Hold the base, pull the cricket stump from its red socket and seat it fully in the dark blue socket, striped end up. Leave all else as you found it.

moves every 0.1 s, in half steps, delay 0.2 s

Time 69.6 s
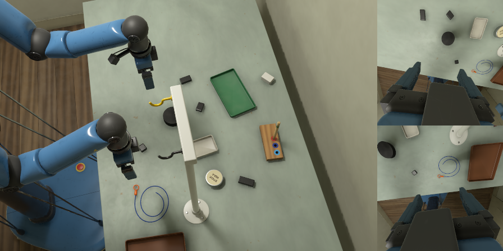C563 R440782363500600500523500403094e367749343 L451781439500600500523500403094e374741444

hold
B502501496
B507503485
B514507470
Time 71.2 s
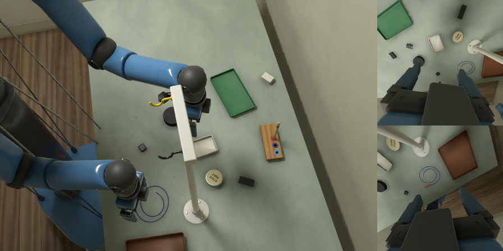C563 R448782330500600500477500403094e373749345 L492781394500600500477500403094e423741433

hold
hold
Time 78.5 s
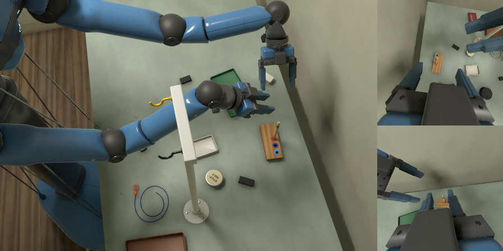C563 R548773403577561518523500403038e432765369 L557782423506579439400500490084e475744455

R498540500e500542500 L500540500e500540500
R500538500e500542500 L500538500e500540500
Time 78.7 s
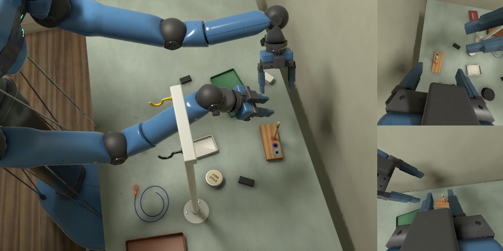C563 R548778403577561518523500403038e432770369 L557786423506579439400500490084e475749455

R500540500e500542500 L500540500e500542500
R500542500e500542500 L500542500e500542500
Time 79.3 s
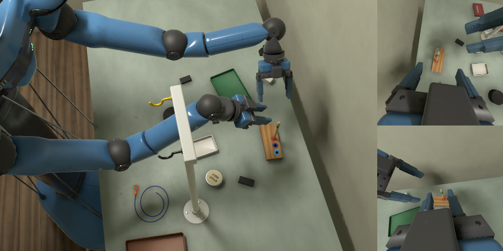C563 R548791403577561518523500403038e432783369 L557800423506579439400500490084e475762455

R500540500e500542500 L500540500e500542500
R500540500e500542500 L500542500e500542500
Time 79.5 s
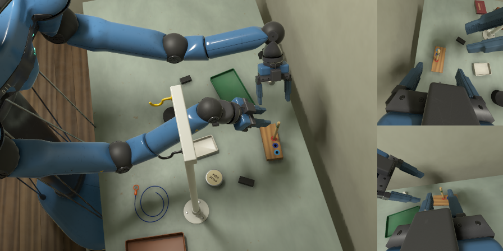C563 R548796403577561518523500403038e432788369 L557805423506579439400500490084e475767455

R500540500e500542500 L500542500e500542500
R498542500e498544498 L498542500e500542500
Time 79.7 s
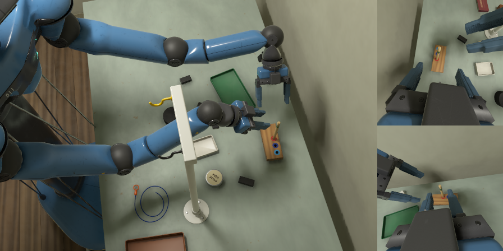C563 R548800403577561518523500403038e432793369 L557809423506579439400500490084e475772455

R498542500e498542498 L498540500e500542500
R500540500e500540500 L500538500e500540500
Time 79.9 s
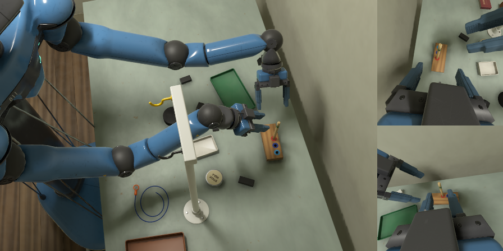C563 R548805403577561518523500403038e432797369 L557814423506579439400500490084e475776455

R500538500e500540500 L500538500e500540500
R500538500e500542500 L500540498e500540500
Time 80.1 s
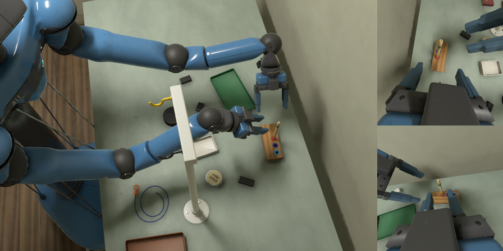C563 R548810403577561518523500403038e432802369 L557819423506579439400500490084e475781455

R500536500e500542500 L498538498e500542500
R500532500e502540500 L498532500e500540500
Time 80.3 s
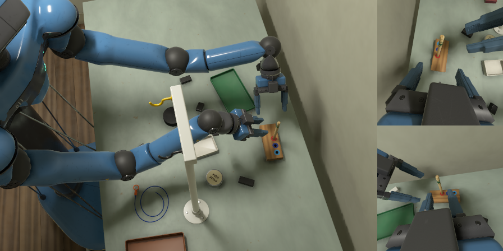C563 R548814403577561518523500403038e432806369 L557823423506579439400500490084e475785455

R498524500e502532500 L500524500e502532500
R498518500e500522500 L500516500e502520500
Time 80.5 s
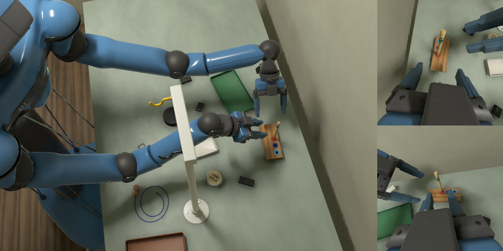C563 R548818403577561518523500403038e432811369 L557827422506579439400500490084e475790455

R500510500e500512500 L498510500e500512500
R500506498
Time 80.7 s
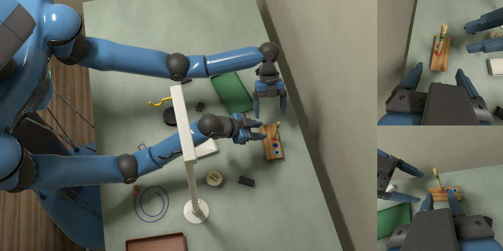C563 R548821403577561518523500403038e432815369 L557830423506579439400500490084e475794455

hold
hold
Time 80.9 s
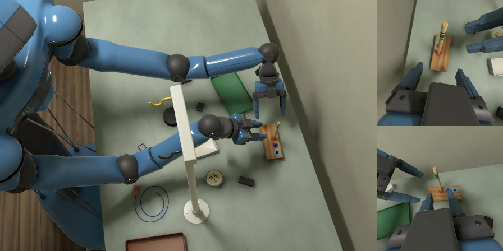C563 R548822403577560518523500403038e432816369 L557830423506579439400500490084e475795455

L500502500
hold
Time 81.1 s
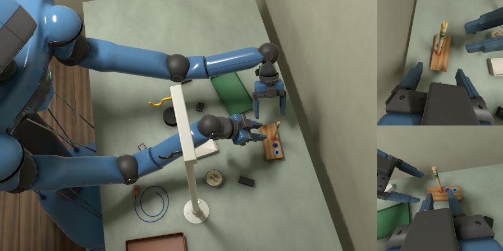C563 R548822403577561518523500403038e432816369 L557830423506579439400500490084e475796455

R500500502 L500500498
R515500505 L497510486500496500500
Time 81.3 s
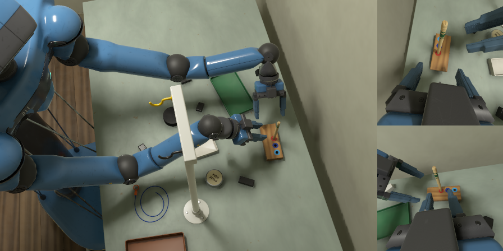C563 R548822403577561518523500403038e432816369 L557831423506579439400500490084e475795455

R537502512 L497526470500490500500
R553502515 L498542466500486500500
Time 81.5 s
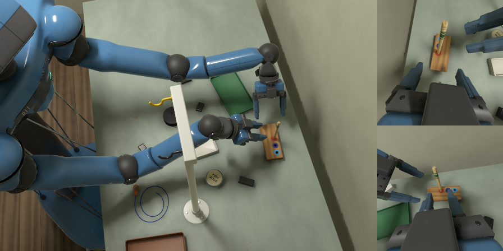C563 R548822403577561518523500403038e432816369 L557831422506579439401500490084e475795455

R560502516 L496552468500484500500
R555500514 L496552478500488500500
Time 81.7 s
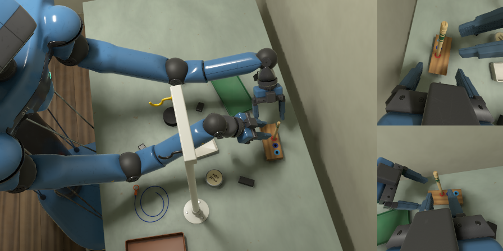C563 R553822405577561518523500403038e435813370 L557834418509579439401500485084e473799454

R545498512 L499546492
R532496508 L500532498
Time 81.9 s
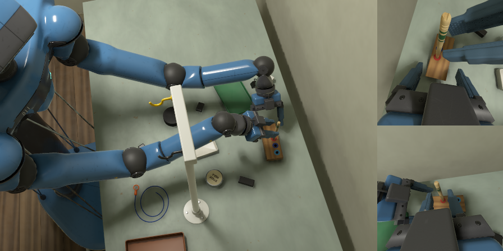C563 R560823406577561518523500403038e439806371 L556841415512579440402499480084e471803452

R521498504 L500520500
L500510500
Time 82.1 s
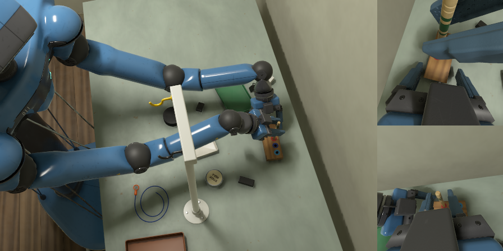C563 R565822408577561518523500403038e443799372 L556845415513579440402499479084e469805451

hold
R500498500 L498500500
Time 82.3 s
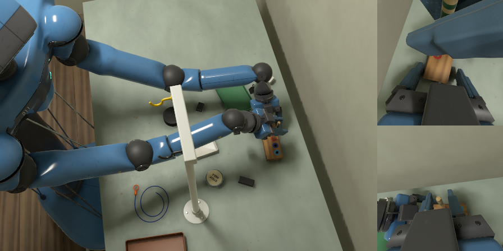C563 R567822408577561518523500403038e445795373 L557847415513579440402499479084e469806451

hold
hold
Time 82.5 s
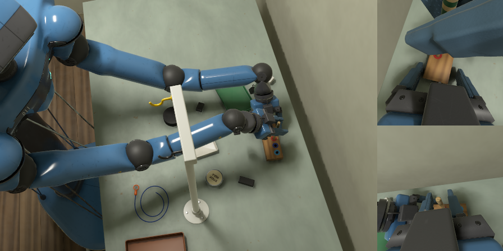C563 R567822408577561518523500403038e445794373 L557847415513579440402500479084e469806451

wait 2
R500500500502500498462 L500498500500500500460
L500498500500500500460
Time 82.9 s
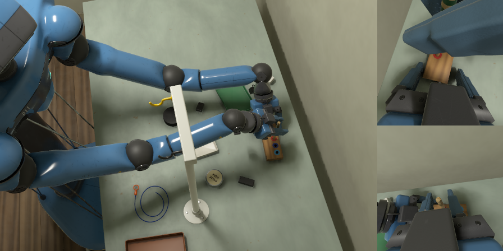C563 R567822408577561518523500403038e445794373 L556847415513579440402500479084e469806451

R498500500500500500500 L500500500500500500460
R498498500
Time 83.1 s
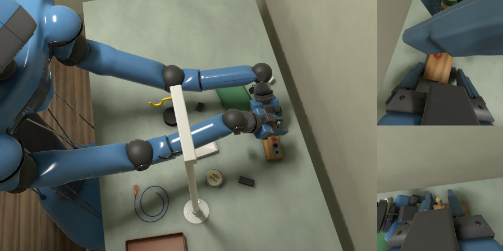C563 R567822408578560519523500403038e445794373 L556847415513579440402500479084e469806451

L498500500500500500460
R500500500 L498500498500500500490
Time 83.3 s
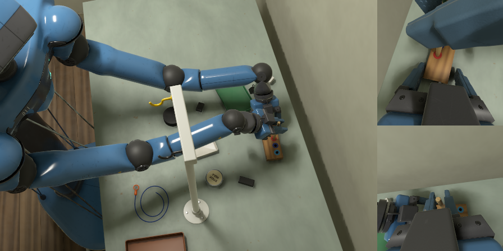C563 R567822408578560519523500403016e445795373 L557847415513579440402500479070e469806451

L500500498500500500490
R500494500 L500500498500500500490
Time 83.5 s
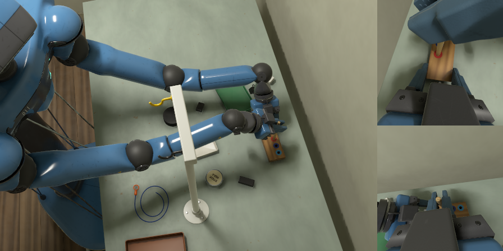C563 R567822408578560519523500403013e445795373 L556847415513579440402500479059e469806451

R500488500 L500502500
R500480500
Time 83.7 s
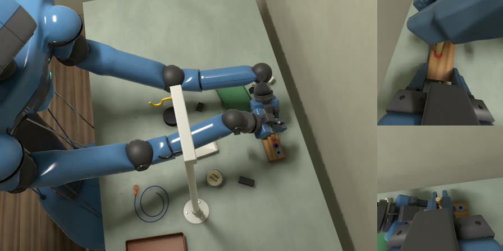C563 R567822408578560519523500403013e445794373 L556847415513579440402500479059e469806451

R500474500
R500476500
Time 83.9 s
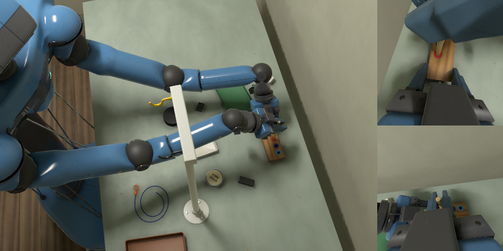C563 R567821408578560519523500403013e445794373 L556847415513579440402500479059e469806451

R500480500
R503488491
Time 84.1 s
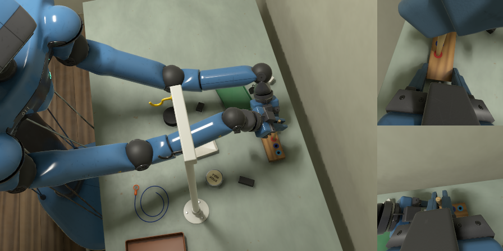C563 R567818408578560519523500403013e446794373 L556847415513579440402500479059e469806451

R505494483
R506500475
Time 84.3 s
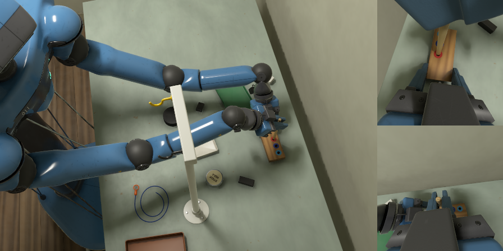C563 R567816408578560519523500403013e446793373 L556847415513579440402500479059e469806451

R507504470
R506506477
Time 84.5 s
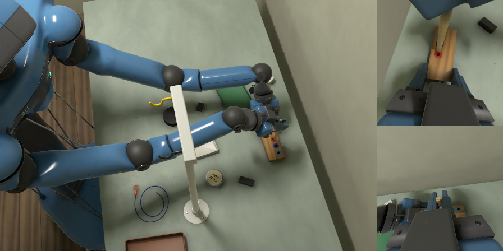C563 R567815406578560519523500403013e446793372 L556847415513579440402500479059e469806451

R504508487
R501506494
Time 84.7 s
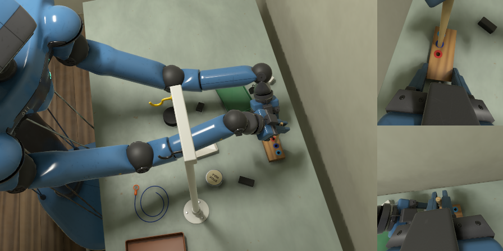C563 R568816403578560519523500403013e446794370 L556847415513579440402500479059e469806451

hold
hold
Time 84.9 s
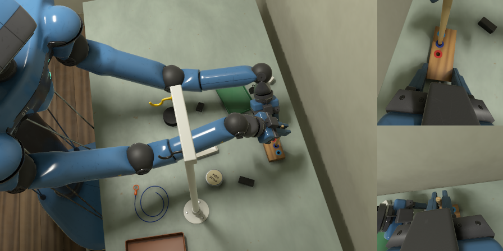C563 R568817401578560519523500403013e447794369 L556847415513579440402500479059e469806451

hold
hold
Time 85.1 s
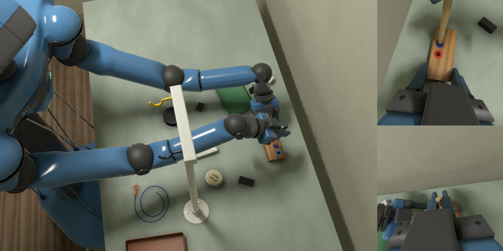C563 R568817401578560519523500403013e446794369 L556847415513579440402500479059e469806451

hold
hold
R502500500
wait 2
R500504502
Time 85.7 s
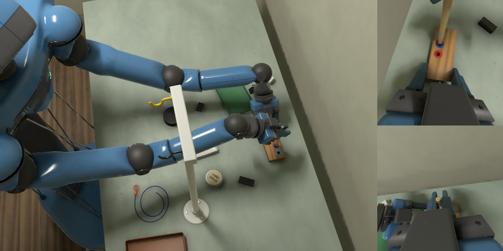C563 R568817401578560519523500403013e447794369 L556847415513579440402500479059e469806451

R498510502
R498512502
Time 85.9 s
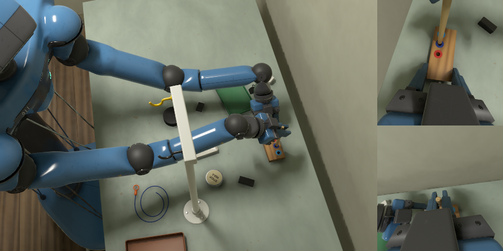C563 R568817401578560519523500403013e447794369 L556847415513579440402500479059e469806451

R500512502
R500512500
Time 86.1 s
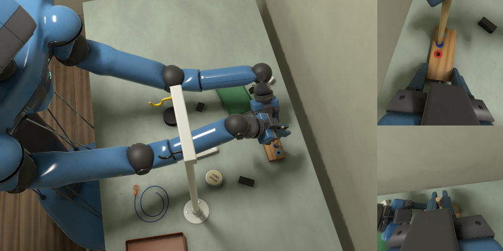C563 R568818401578560519523500403013e446794369 L556847415513579440402500479059e469806451

R500514500
R500516500
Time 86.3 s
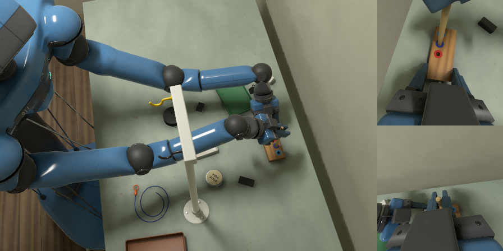C563 R568819401578560519523500403013e446794369 L556847415513579440402500479059e469806451

R500516500
R500516500
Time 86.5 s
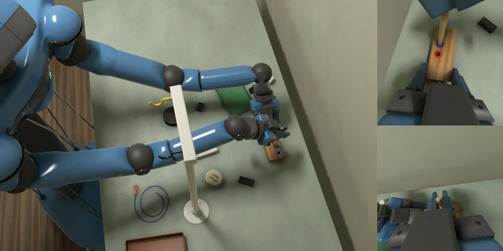C563 R568821401578560519523500403013e446795369 L556847415513579440402500479059e469806451

R500516500
hold
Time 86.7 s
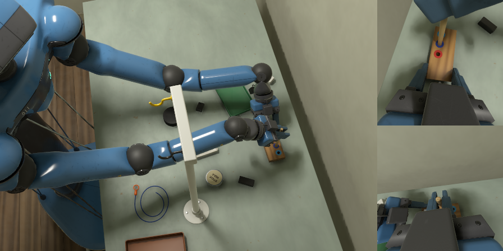C563 R568822401578560519523500403013e446795369 L556847415513579440402500479059e469806451

hold
R498512500498500502525 L500502500500500500524
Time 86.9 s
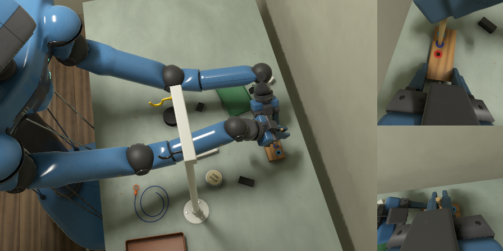C563 R569822401578559519523500403013e446795369 L556847415513579440402500479059e469806451

R498508500
R498506500 L500500500
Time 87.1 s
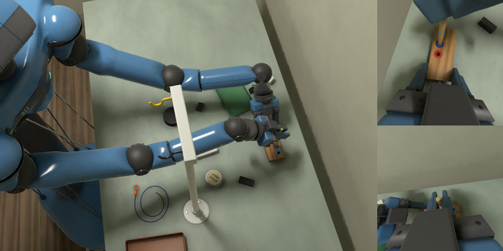C563 R569822401578559519523500403013e446795369 L556847415513579440402500479059e469806451

R500504500
hold
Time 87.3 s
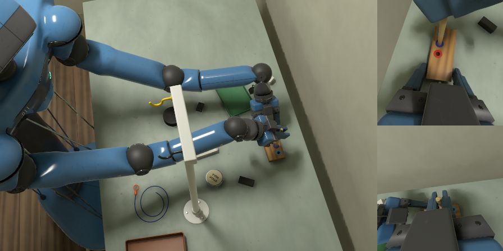C563 R568822401578560518523500403014e446795369 L556848415513579440402500479075e469806451

hold
hold
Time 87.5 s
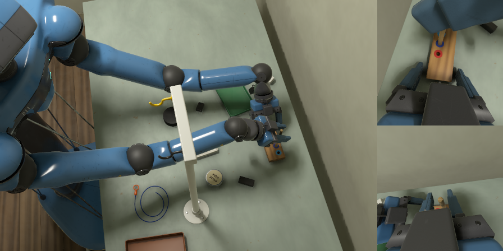C563 R569823402578560518523500403038e446795369 L557848415513579440402500479083e469806451

R496498499 L498496500
R479496496 L497482509
